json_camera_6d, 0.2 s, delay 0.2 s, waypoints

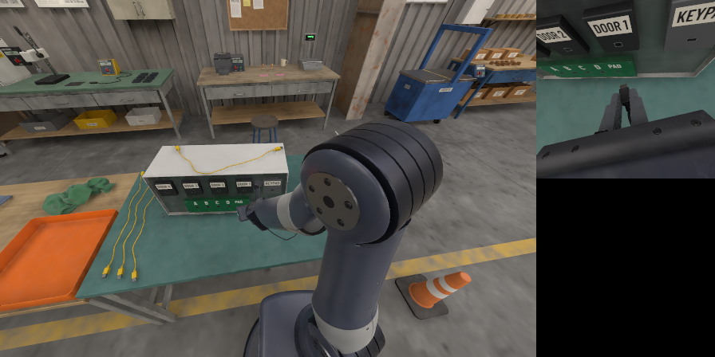R -72 115 696, -26 9 96, 94 -21 27, 15. Base. Head 0 45. Camera 760, 0 -71 -70
{"arm": {"position": [-0.072, 0.115, 0.696], "rotation": [-0.227, -0.973, 0.028, 0.939, -0.212, 0.271], "gripper": 0.015}, "base": [0.000, 0.000, 0.000], "head": [-0.001, 0.781]}

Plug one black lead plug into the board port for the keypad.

{"arm": {"position": [-0.122, 0.149, 0.746], "rotation": [-0.086, -0.992, -0.092, 0.993, -0.092, 0.073], "gripper": 0.000}, "base": [0.001, 0.000, -0.001], "head": [0.018, 0.778]}
